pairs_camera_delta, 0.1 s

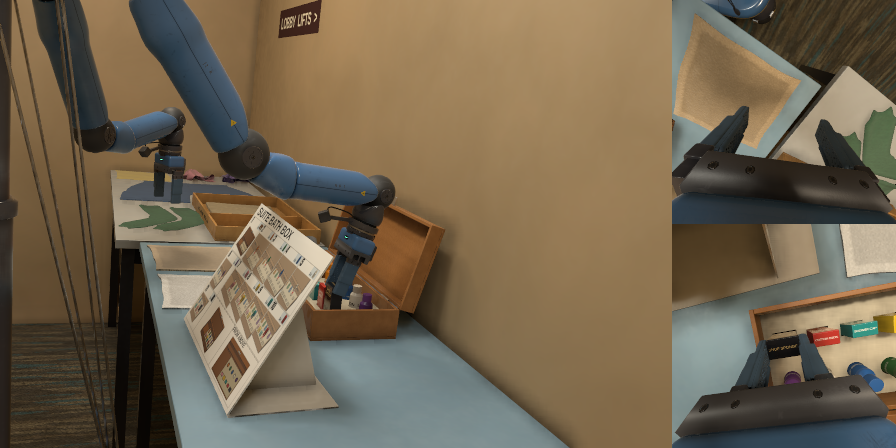R 1 135 1413, -40 91 8, -33 -23 92, 41. L -498 -83 1910, -11 97 20, -66 -23 72, 94. Base. Camera 1344, 11 -97 -20

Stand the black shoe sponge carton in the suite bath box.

R: position x=+0 y=+4 z=+0 rotation rx=+0.0 ry=+0.1 rz=-0.5 grip=-2 | L: position x=+0 y=+0 z=+0 | base forward=+0 left=+0 turn_left=+0.0
